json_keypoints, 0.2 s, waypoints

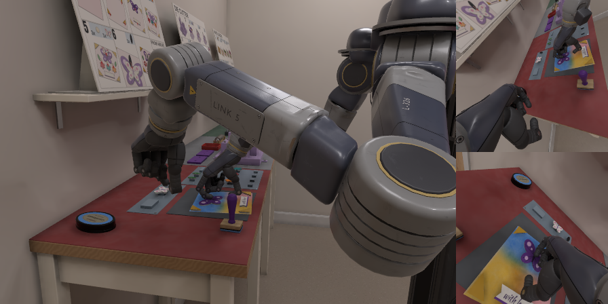R 434 -60 826, -13 -2 -99, 98 12 -13, 26, tips 17 19 107, 16 75 107, 7 44 74, -10 40 66, -21 39 60. L 467 234 948, 0 0 -100, -65 76 0, 12, tips 18 -28 107, 17 -67 108, 6 -43 74, -10 -40 66, -22 -39 59. Base. Camera 255 761 1144, 19 -96 -22, -98 -20 1
{"right": {"points": [449.5, -58.5, 945.4, 411.2, -63.3, 829.5, 456.1, -57.7, 823.4], "thumb": [16.5, 18.6, 106.7], "index": [16.3, 74.8, 107.2], "middle": [6.5, 43.9, 74.1], "ring": [-9.8, 39.9, 65.8], "little": [-21.4, 38.8, 59.6]}, "left": {"points": [466.9, 234.2, 1068.2, 456.3, 246.3, 948.2, 477.2, 221.6, 948.2], "thumb": [17.6, -27.7, 106.6], "index": [17.2, -66.9, 107.7], "middle": [6.5, -43.3, 74.4], "ring": [-9.8, -40.1, 65.8], "little": [-21.7, -38.7, 59.2]}, "base": [0.0, 0.0, 0.000]}

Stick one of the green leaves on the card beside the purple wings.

{"right": {"points": [449.8, -59.9, 957.0, 420.7, -63.8, 839.7, 448.8, -60.3, 836.1], "thumb": [17.5, 30.5, 106.7], "index": [17.4, 63.9, 107.9], "middle": [6.5, 44.3, 72.5], "ring": [-9.9, 39.9, 65.9], "little": [-21.2, 38.8, 59.7]}, "left": {"points": [466.9, 233.3, 1068.8, 456.0, 245.6, 948.8, 477.0, 220.9, 948.8], "thumb": [17.6, -27.8, 106.5], "index": [16.9, -67.3, 108.4], "middle": [6.5, -43.3, 74.5], "ring": [-9.9, -40.1, 65.7], "little": [-21.5, -38.6, 59.2]}, "base": [-0.2, 0.0, 0.000]}
